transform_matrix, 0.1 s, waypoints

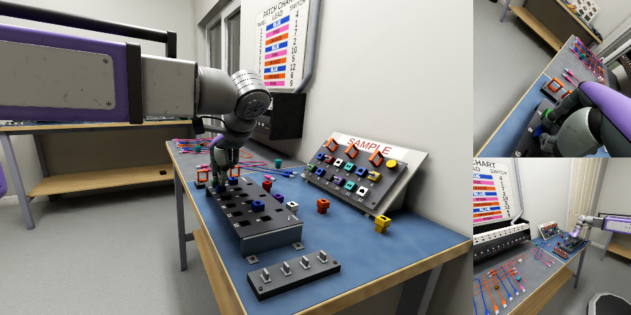R 540 219 75, 1 0 -100, -15 99 0, 6, tips 15 36 122, 24 58 122, 7 56 123, -9 31 79, -18 32 70. Base. Camera 456 -275 285, 23 93 -29, 97 -24 2
matrix: -0.989 -0.146 0.006 0.540 -0.146 0.989 0.001 0.219 -0.006 0.001 -1.000 0.075; gripper: 0.006; thumb: 0.015 0.036 0.122; index: 0.024 0.058 0.122; middle: 0.007 0.056 0.123; ring: -0.009 0.031 0.079; little: -0.018 0.032 0.070
base: 0.000 0.000 0.000

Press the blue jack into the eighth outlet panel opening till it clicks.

matrix: -0.989 -0.146 -0.006 0.540 -0.146 0.989 0.004 0.219 0.006 0.005 -1.000 0.066; gripper: 0.000; thumb: 0.015 0.044 0.122; index: 0.024 0.054 0.121; middle: 0.007 0.052 0.123; ring: -0.009 0.031 0.078
